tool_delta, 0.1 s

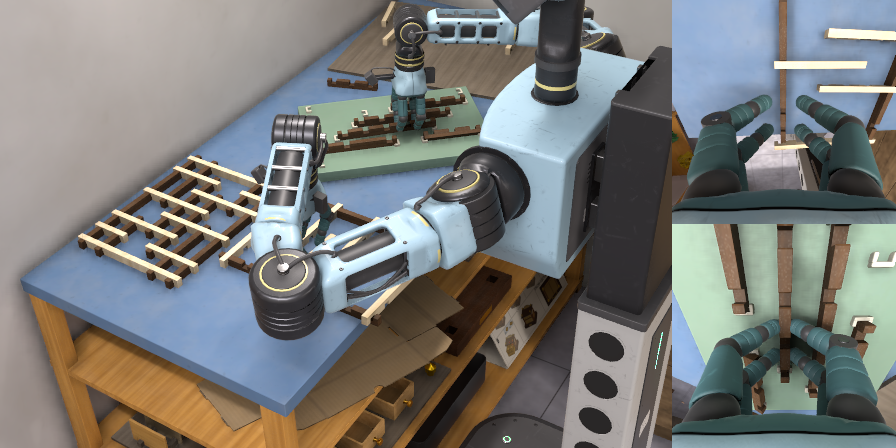R 91 1064 1762, -4 100 0, -15 0 99, 6, tips 19 -10 130, 19 12 131, -19 12 131, -19 -10 130. L -111 990 1272, -4 99 9, 56 -6 82, 24, tips 19 20 130, 19 -20 131, -19 -20 131, -19 20 131. Base. Camera 1911, -3 60 80, 100 6 0

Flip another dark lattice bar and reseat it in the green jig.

R500499507501500500494t500499500i500501500m500501500r500499500 L501500500500500500500i500501500m500500500r500500500 B500500500
